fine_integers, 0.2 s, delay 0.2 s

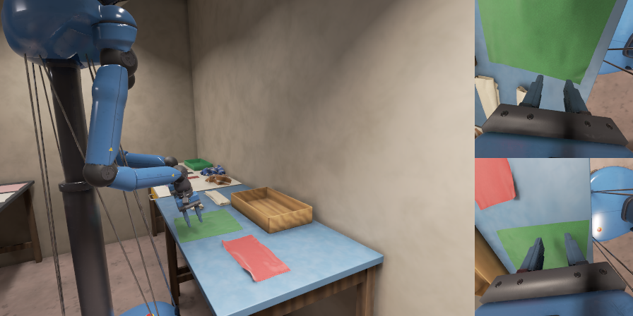R 309 -108 81, 23 0 -97, -97 0 -23, 42. L 310 146 81, 23 -1 -97, -97 0 -23, 42. Base. Camera 92 -1197 541, 36 92 -17, 93 -37 -4
30880,-10836,8060,-20932,21003,-2375,4161,31028,14624,8107,-20991,21046,-2493,4177,0,0,0

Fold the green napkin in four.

35539,-10546,6910,-21684,21737,-989,4461,35862,14637,6976,-21684,21772,-1048,4476,-1,10,3
